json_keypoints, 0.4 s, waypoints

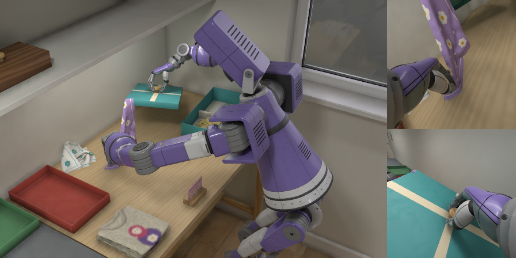R 658 -246 207, -8 43 -90, 89 44 13, 17, tips 15 34 123, 22 63 125, 3 68 124, -12 62 122. L 649 120 34, 5 -5 -100, -73 68 -7, 0, tips 14 -48 123, 22 -57 127, 4 -42 123, -13 -47 122. Base. Camera -444 1368 1281, 41 -73 -55, -87 -49 0
{"right": {"points": [668.5, -297.7, 314.3, 642.1, -253.6, 204.4, 674.8, -237.5, 209.1], "thumb": [15.1, 34.0, 123.0], "index": [21.6, 63.5, 124.7], "middle": [3.1, 67.9, 123.9], "ring": [-12.4, 62.1, 121.7]}, "left": {"points": [643.0, 125.9, 153.4, 641.8, 126.8, 33.0, 656.4, 113.2, 34.4], "thumb": [14.4, -48.4, 122.6], "index": [22.5, -56.6, 127.2], "middle": [3.6, -42.5, 123.3], "ring": [-12.7, -47.2, 121.8]}, "base": [0.0, 0.0, 0.000]}

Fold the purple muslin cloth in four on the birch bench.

{"right": {"points": [668.4, -298.0, 321.6, 648.9, -249.5, 213.1, 668.0, -240.1, 216.0], "thumb": [18.6, 57.6, 113.2], "index": [19.7, 47.7, 119.1], "middle": [4.4, 57.6, 120.2], "ring": [-12.4, 62.0, 121.8]}, "left": {"points": [643.7, 124.2, 153.0, 642.4, 125.1, 32.6, 657.2, 111.3, 34.0], "thumb": [19.1, -75.9, 106.8], "index": [19.0, -31.2, 115.9], "middle": [4.7, -37.2, 120.2]}, "base": [-0.1, 0.2, 0.000]}
